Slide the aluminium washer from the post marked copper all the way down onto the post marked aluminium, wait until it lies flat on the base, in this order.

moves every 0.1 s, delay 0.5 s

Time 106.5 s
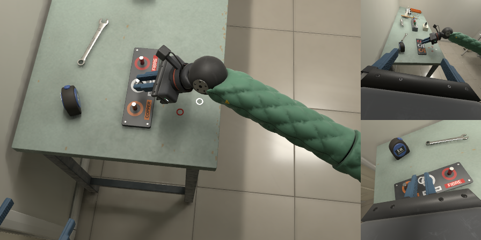C569 R469719360420557520525500597019e621689282 L436669270529530591595501469110e483687117

hold
R501500499
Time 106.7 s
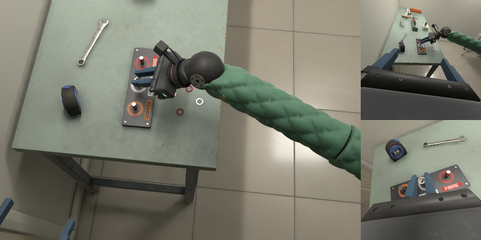C569 R468719362420557520525500597019e619688284 L436669270529530591595501469110e483687116

R501502498
R501503498
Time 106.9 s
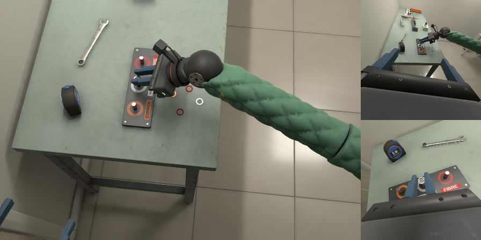C569 R468720364420557520525500597019e618688285 L436669270529530591595501469110e483687116

R501504499
R501507500
R501510500
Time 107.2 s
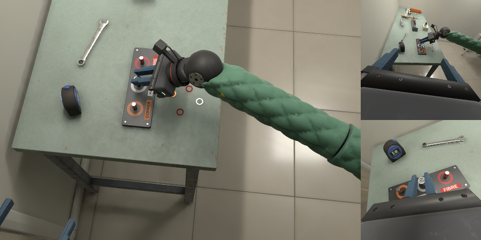C569 R468720364420557520525500597019e618688285 L436668270529530591595501470110e483687116

R501511499
R502511499
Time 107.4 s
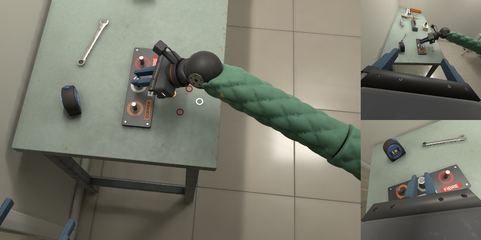C569 R468721363420557520525500597019e618688285 L436669270529530591595501470110e483687116

R502508499
R501504500
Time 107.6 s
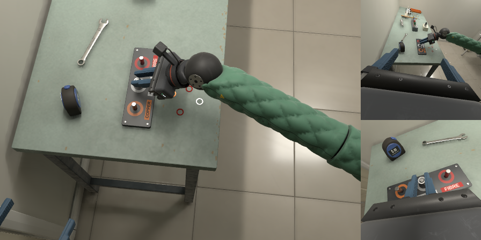C569 R468722363420557520525500597019e618688284 L436669270529530591595501470110e483687116

hold
hold
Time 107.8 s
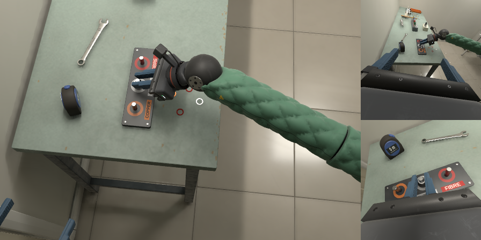C569 R468725363420557520525500597019e618688284 L436669270529530591595501469110e483687116

hold
R501499499500500500514
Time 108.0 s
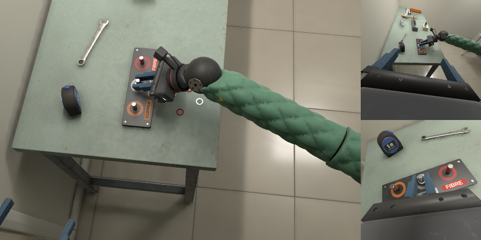C569 R468727363420557520525500597019e618689284 L436669270529530591595501469110e483687116

hold
hold
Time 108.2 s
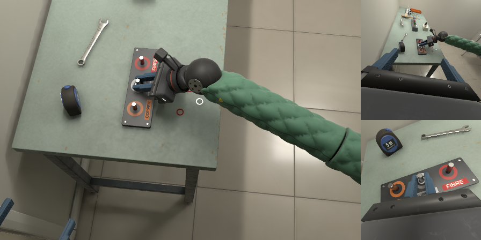C569 R468729363420557520525500597019e617689284 L436668270529530591595501469110e483687116

R501499499
R502496499500500500506
R503490498
R507480498500500501508
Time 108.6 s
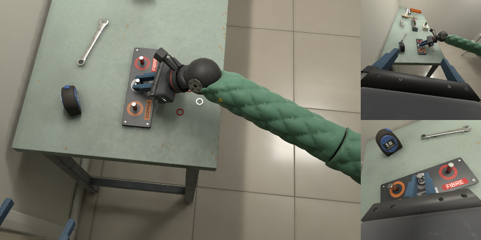C569 R468729363420557520525500597019e617689284 L436669270529530591595501469110e483687116

R512470497
R518465495500500500508
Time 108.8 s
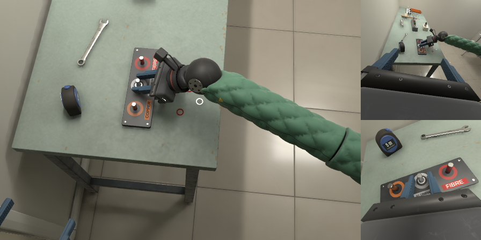C569 R468729364420557521525500597032e617689284 L436669270529530591595501469110e483687116

R522463493
R522468494500500500504
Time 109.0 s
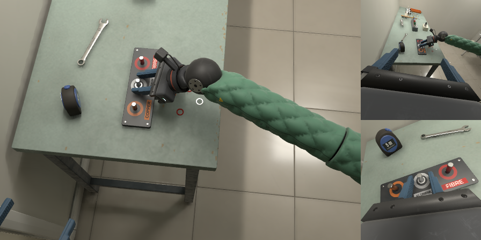C569 R468729364420557520525500597038e618689284 L436669270529530591595501469110e483687116

R517476495
R511485496
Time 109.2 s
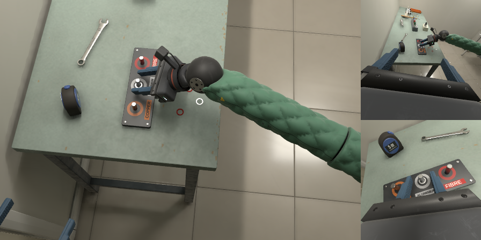C569 R468726363420557520525500597046e619689284 L436669270529530591595501469110e483687116

R506493498
hold
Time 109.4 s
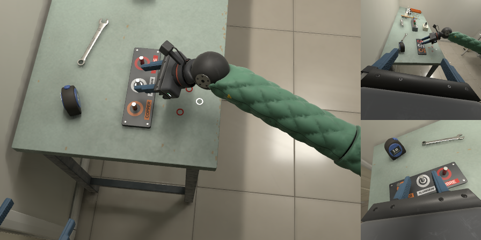C569 R472718362420557521525500597054e623688284 L436668270529530591595501469110e483687116

hold
hold
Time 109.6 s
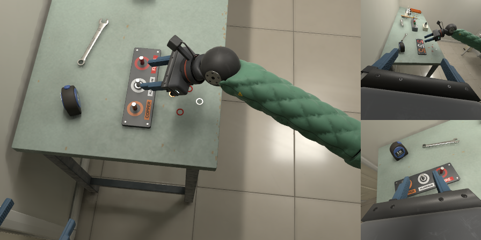C569 R476712361420557521525500597058e628688284 L436668270529530591595501469110e483687116

R501498499
hold
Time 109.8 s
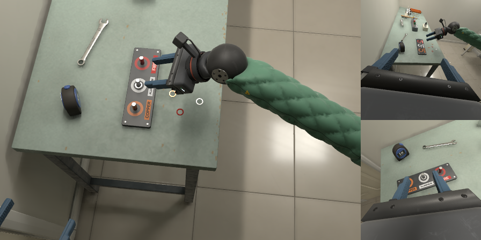C569 R479708360420557521525500597058e631687284 L436668270529530591595501470110e483687116

hold
hold
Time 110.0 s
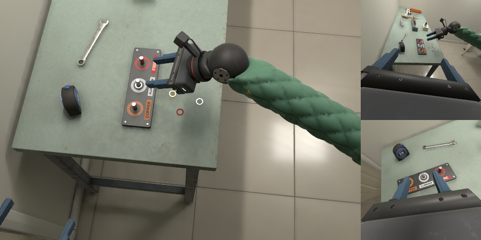C569 R480707360420557521525500597058e631687284 L436669270529530591595501470110e483687117

hold
hold
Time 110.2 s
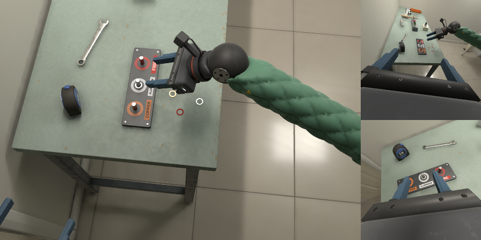C569 R480707360420557521525500597058e631687284 L436669270529530591595501469110e483687117

hold
hold
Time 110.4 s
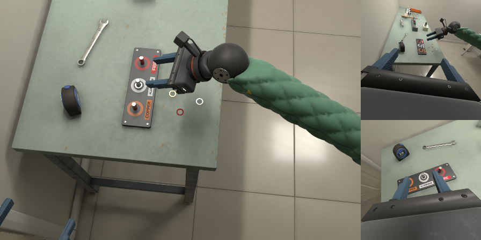C569 R480707360420557521525500597058e631687284 L436668270529530591595501469110e483687116

hold
hold
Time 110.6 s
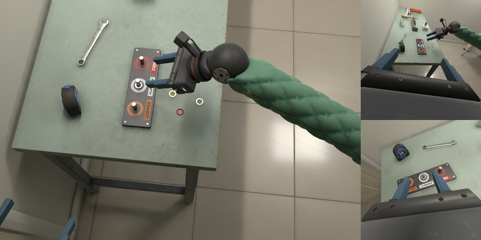C569 R480707360420557521525500597058e631687284 L436669270529530591595501469110e483687116

hold
hold
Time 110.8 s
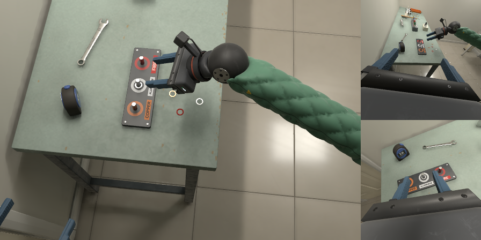C569 R480707360420557521525500597058e631687284 L436669270529530591595501469110e483687117

hold
hold
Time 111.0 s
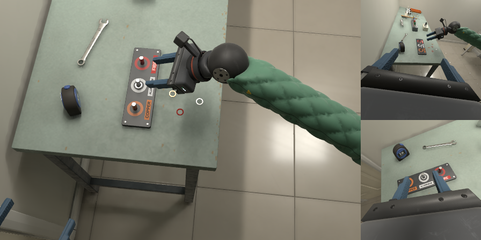C569 R480707360420557521525500597058e631687284 L436669270529530591595501469110e483687117

hold
hold
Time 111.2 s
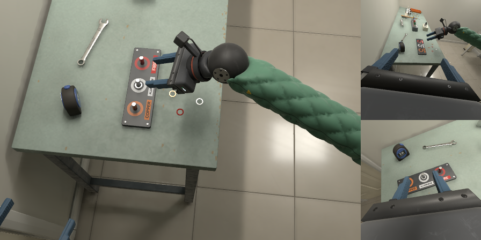C569 R480707360420557521525500597058e631687284 L436669270529530591595501469110e483687116

done
